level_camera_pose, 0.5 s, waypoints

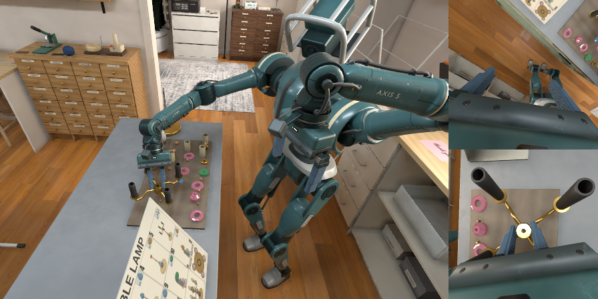R -203 673 631, 11 89 -44, -97 0 -23, 29. L 170 362 406, 0 100 0, -40 0 92, 110. Base. Camera 763, 3 62 79, 100 -5 0
R449668408511589456403500477029 L542590351500600500460500592110 B500500500

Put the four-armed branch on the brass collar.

R439645452485589457405500533001 L542590352
